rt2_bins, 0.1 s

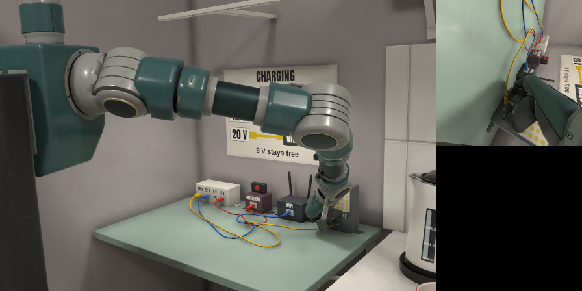R 577 -461 29, 63 -40 -67, 39 90 -18, 1, tips 18 35 106, 19 58 109, 6 46 62, -10 43 55, -22 42 51. Base. Camera -595 -589 455, 92 36 -17, 35 -93 -5

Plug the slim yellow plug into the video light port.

0 128 128 128 128 128 128 255 128 129 127 128 126 126 128 128 128 128 128 128 128 128 128 128 128 128
